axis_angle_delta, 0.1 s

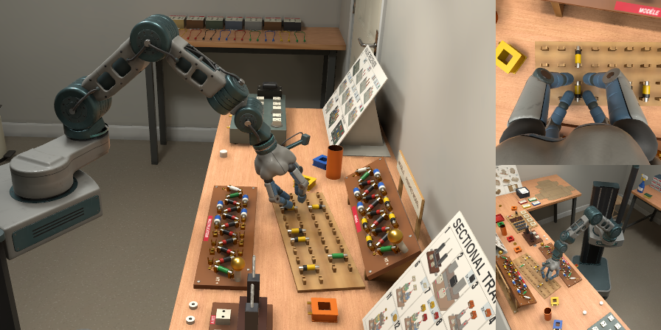R 524 -412 56, 33 -32 -89, -94 -7 -32, 30, tips 0 -25 158, 25 0 158, 0 24 158, -25 0 157. Base. Camera -587 -1161 794, 70 57 -44, 64 -77 1

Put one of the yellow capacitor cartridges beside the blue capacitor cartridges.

position: 0.2 -0.1 -1.4; rotation: -0.07 0.30 0.95 0.1; gripper: 3.1; index: 0.0 0.0 0.0; middle: 0.0 0.0 0.0; ring: 0.0 0.0 0.0
base: 0.0 0.0 0.0
